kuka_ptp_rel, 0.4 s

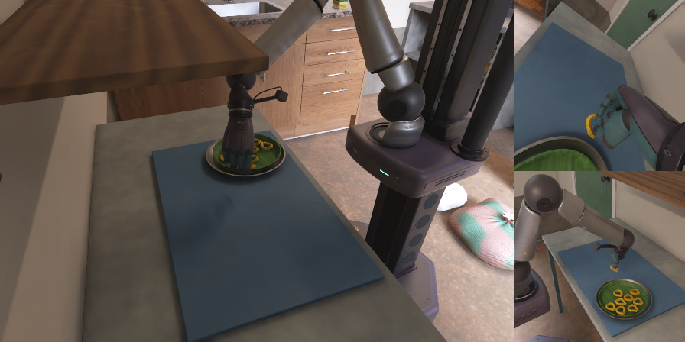R joints 55 32 38 106 25 46 -101, 481 -65 76, 1 0 -100, 47 89 1, 0, tips 17 38 107, 19 51 108, 6 43 70, -10 41 62, -22 40 56. Torso joints 553. Base. Camera 766 574 586, -36 -73 -59, -90 44 -1

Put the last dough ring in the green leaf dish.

PTP_REL {A1 6.43, A2 1.57, A3 -1.62, A4 -3.01, A5 -7.07, A6 14.27, A7 -14.88}
